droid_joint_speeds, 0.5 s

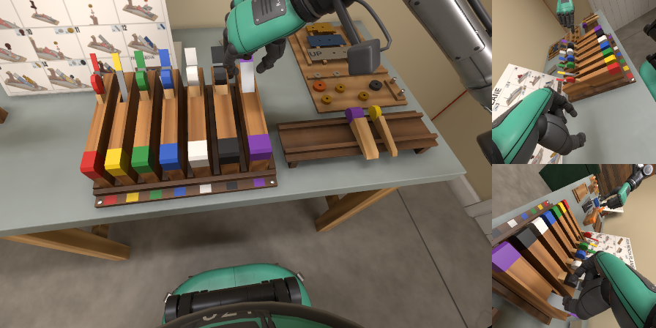R joints 67 45 -41 122 77 -76 -36, 487 -66 947, 42 1 -91, -1 100 0, 17, tips 15 25 124, 15 69 126, 7 44 74, -10 40 66, -22 39 60. L joints 60 81 -29 92 117 -90 -58, 469 397 970, 1 0 -100, -34 94 -1, 18, tips 15 -24 125, 15 -70 126, 7 -43 74, -10 -40 66, -21 -39 60. Torso joints 171. Base. Camera 167 -11 1195, 47 -9 -88, -14 -99 3

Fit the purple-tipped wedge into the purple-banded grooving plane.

[-0.27, 0.50, 0.35, -0.21, 0.69, -0.18, -0.44, 0.79, 0.000, -0.003, 0.001, 0.000, 0.002, 0.000, 0.000, 0.000, 0.000, 0.000, 0.000, 0.000, 0.000, 0.000, 0.000, 0.00, 0.00, 0.00, 0.00, 0.00, 0.00, 0.00, 0.81, 0.000, 0.000, 0.000, 0.000, 0.000, 0.000, 0.000, 0.000, 0.000, 0.000, 0.000, 0.000, 0.000, 0.000, 0.000, 0.000, 0.000, 0.000, 0.000]
